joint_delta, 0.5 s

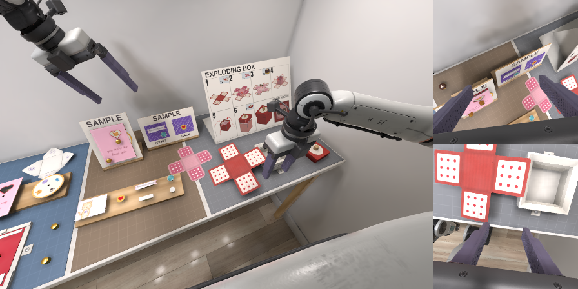R joints 65 67 -67 126 -98 95 52, 356 -278 95, 0 0 -100, 10 -99 0, 63. L joints 108 20 -109 41 -55 78 7, 673 165 263, 19 -33 -93, -22 -93 28, 128. Torso joints 359. Base. Head -16 48. Camera 146 -22 524, 64 -18 -74, -28 -96 0

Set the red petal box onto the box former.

R607239342453427604720523 L501500500502500500502500 B500500500
